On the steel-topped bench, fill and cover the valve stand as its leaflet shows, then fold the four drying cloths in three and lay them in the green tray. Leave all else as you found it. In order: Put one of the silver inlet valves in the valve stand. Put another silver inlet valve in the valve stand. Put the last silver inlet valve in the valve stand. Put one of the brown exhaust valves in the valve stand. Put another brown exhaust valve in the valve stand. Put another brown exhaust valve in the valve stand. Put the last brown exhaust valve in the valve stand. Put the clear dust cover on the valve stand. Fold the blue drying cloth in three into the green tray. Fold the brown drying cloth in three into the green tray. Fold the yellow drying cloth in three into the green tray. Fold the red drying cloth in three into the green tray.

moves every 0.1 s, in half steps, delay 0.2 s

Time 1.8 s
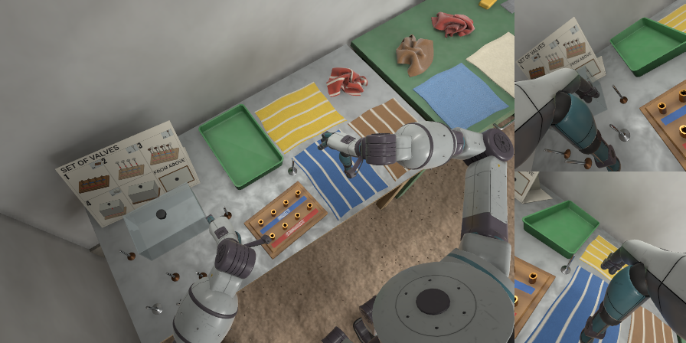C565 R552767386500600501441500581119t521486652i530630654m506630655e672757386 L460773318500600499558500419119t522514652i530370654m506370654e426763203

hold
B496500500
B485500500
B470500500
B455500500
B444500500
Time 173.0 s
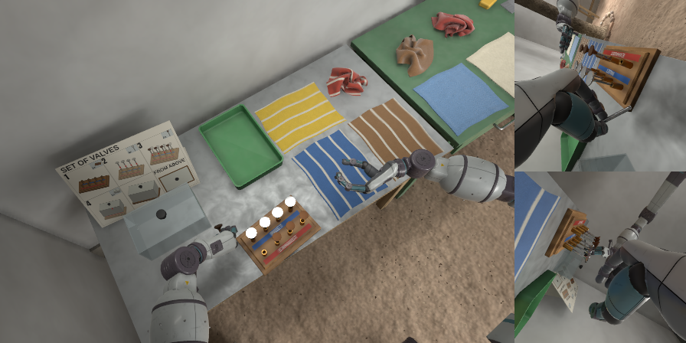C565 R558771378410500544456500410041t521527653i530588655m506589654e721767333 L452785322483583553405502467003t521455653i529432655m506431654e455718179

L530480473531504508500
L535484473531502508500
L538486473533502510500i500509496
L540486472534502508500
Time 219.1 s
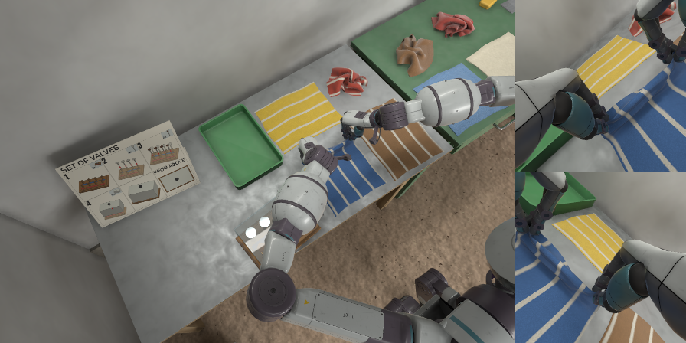C565 R574796426499600500426500567000t521547653i529563655m506559653e708726421 L532798400500600500530500405000t522454654i532437655m506440654e493724270

hold
L500500500
hold
hold
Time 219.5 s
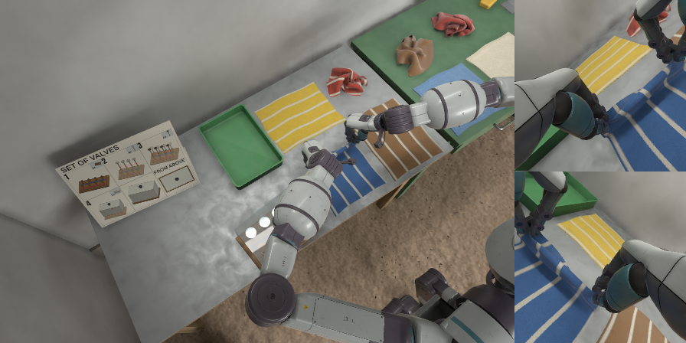C565 R576795423500600500426500567000t521547653i529563655m506559653e709726421 L534797397500600500530500405000t522454654i532437655m506440654e493724268

R501500499 L500500500
R499502501 L499502501
R497506506 L496506507
R492510514 L492510514
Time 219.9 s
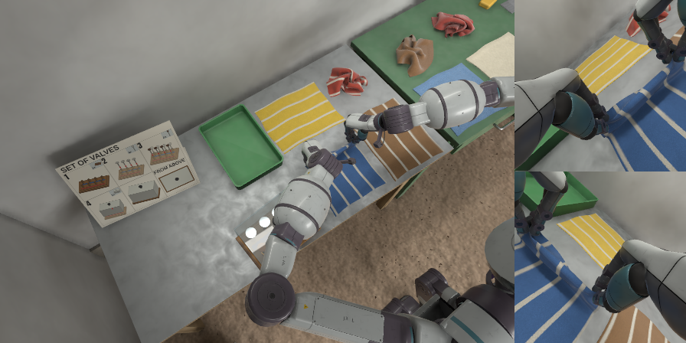C565 R576795423500600500426500567000t521547653i529563655m506559653e709726421 L534797397500600499530499405000t522454654i532437655m506440654e493724268

R487518521 L487516521
R483524528 L482524527
R482532533 L479530533
R479534535e477510503 L477534534e504512524
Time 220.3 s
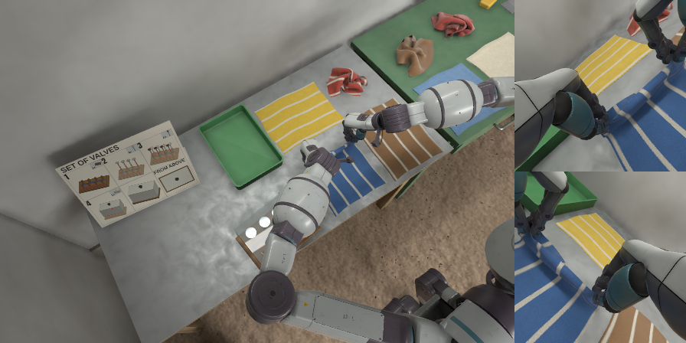C565 R574798427500600500426500567000t521547653i529563655m506559653e707727422 L532800400500600499530499405000t522454654i532437655m506440654e493726271

R479536533 L479534533
R483530528 L480530528
R487526521 L486526523
R490516516 L490518516
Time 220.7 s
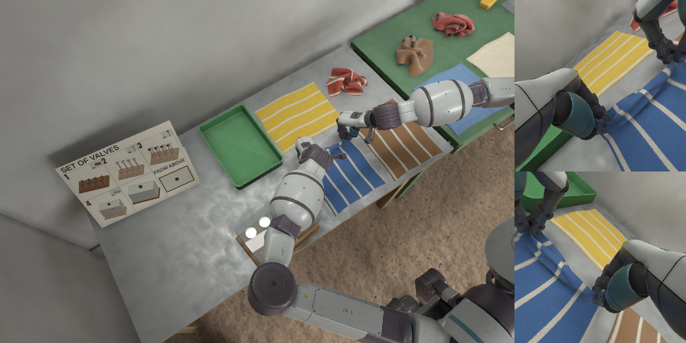C565 R569804433500600499426501567000t521547653i529563655m506559653e703730423 L528806407500600499530499405000t522454654i532437655m506440654e495729276

R494510508 L494510508
R499504504t503526489i499482492m501496497 L497504503t503470488i497518492m500504497
Rt501509495i500498498m500508500 Lt501488495i498502498m500492500
Rt501489500i501516500m500520502 Lt500510499i499484500m500480501
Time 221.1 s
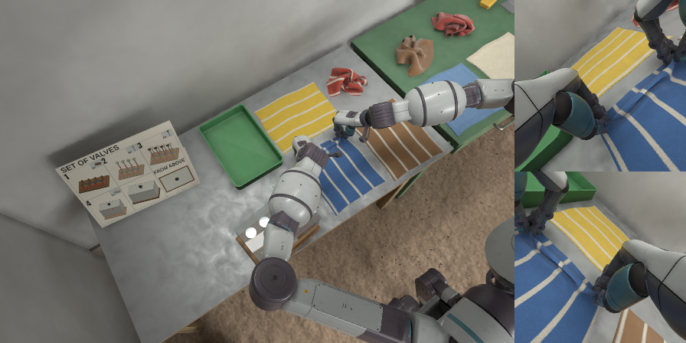C565 R568808436500600500426500567000t521547653i529563655m506559653e701732423 L526810409500600499530499405000t522454654i531437655m506440654e495731278

R500500500t501482500i503522499m500526502 Lt501519500i502480499m500474502
Rt500479501i502523499m500521501 Lt501523500i501479500m500479500
Rt500488501i501513500 Lt500513500i501487500m500489500
Ri500504500m500503500 Lt500504500i500496500m500497500
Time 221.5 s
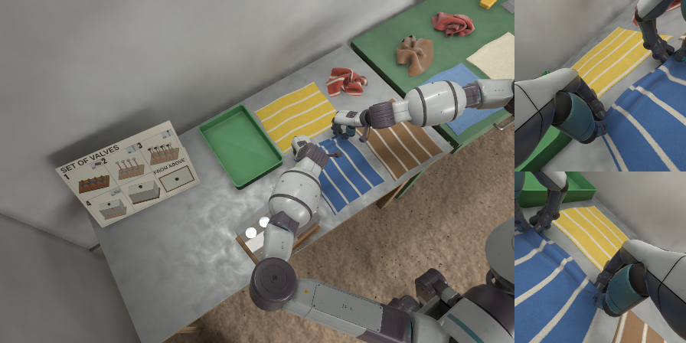C565 R568808436500600500426500567023t522536653i529580654m506581655e701732423 L526810409500600499530499405024t521464654i530420655m506419655e495731278

Lt500499500
Rt500501500i500499500 Lm500501500
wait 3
R503486494 L503486494
R508472486500502500500 L508472486
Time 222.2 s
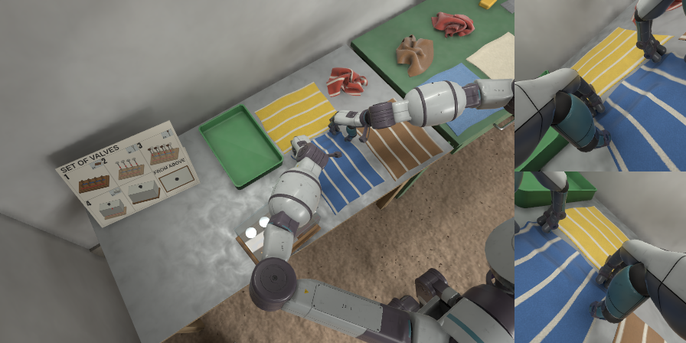C565 R568808436500600500426500567038t522529653i530587654m506587654e701732423 L526810409500600499530499405038t521471653i530413655m506413655e495731278

R518460467 L518460467e494474472
R528462449 L528462449e491474460
R534472438500502500500 L537472438500498500500e490482456
R537488432e524488496 L539490432e490492456
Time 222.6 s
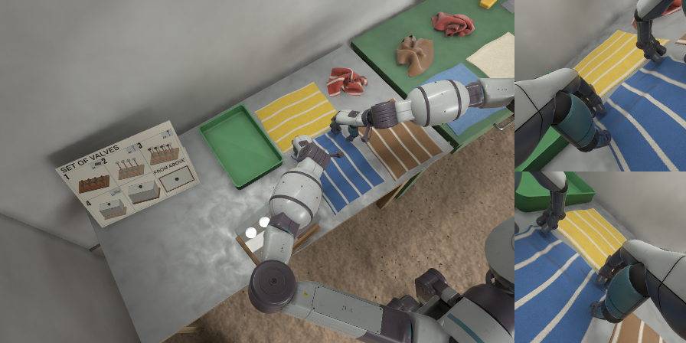C565 R570802432500600500426500567037t522529653i530587654m506587654e705729422 L528804405500600500530500405038t521471653i530413655m506413655e494727273

R537498429500504497500e521490496 L539500432500498500500e490498459
R538500431e521492496 L538502431499498499500e489498455
R538504431499502499500e520500497 L539506429499498499500e493504459
R538510433e520502497 L541510433e494506466
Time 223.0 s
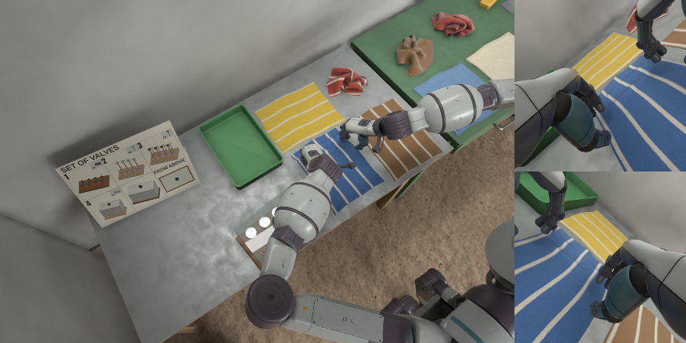C565 R578800418500600500428500569037t522529653i530587654m506587654e710727421 L536802392500600501532501405038t521471653i530413655m506413655e492726264

R534514441499502499500 L537516443e496506473
R528518452 L528518455
R521516465 L520518466
R516514476 L516514476
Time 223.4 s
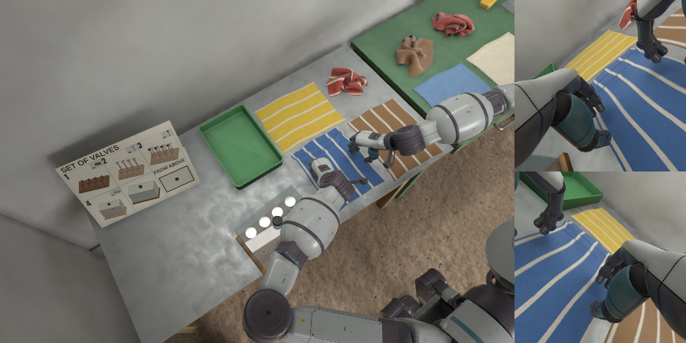C565 R585802405500600500429500570037t522529653i530587654m506587654e713728421 L544804379500600501532501405038t521471653i530413655m506413655e491728257

R508506489 L510506487
L504502496500498500500
hold
hold
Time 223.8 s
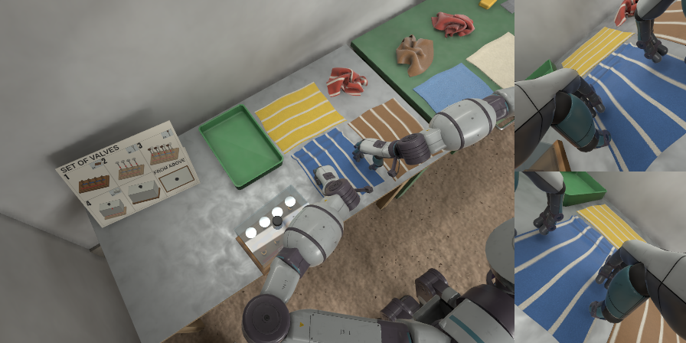C565 R588804401500600500429500570037t522529653i530587654m506587654e714729421 L547806375500600500532500405038t521471653i530413655m506413655e490729255

hold
R497506503 L497506503
R494512506 L496512504
R494516508 L496516504
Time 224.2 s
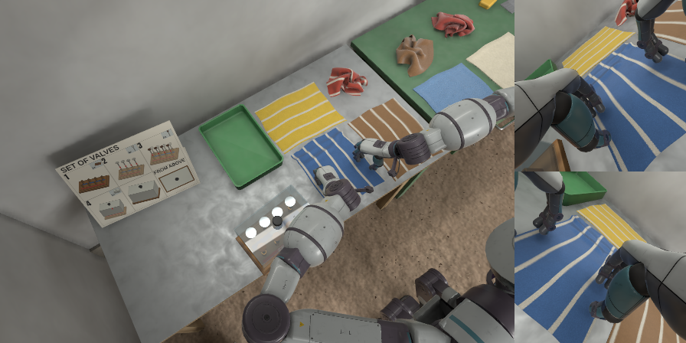C565 R588804401500600500429500570037t522529653i530587654m506587654e714729421 L547806375500600500533500406038t521471653i530413655m506413655e490729256

R496516507 L499514504
R497512503 L500512503
R500510500 L499508501
hold
